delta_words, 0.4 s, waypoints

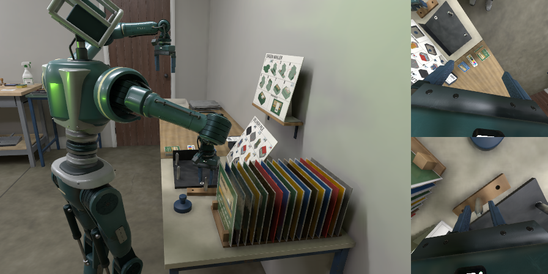R 22 583 1022, -1 100 -1, -94 0 35, 40. L -207 136 1385, 0 100 0, -77 0 64, 110. Base. Camera 651, 1 34 94, 100 -4 0

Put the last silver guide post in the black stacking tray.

R down 6 tipaway 0 close 40 L up 1 B500500500
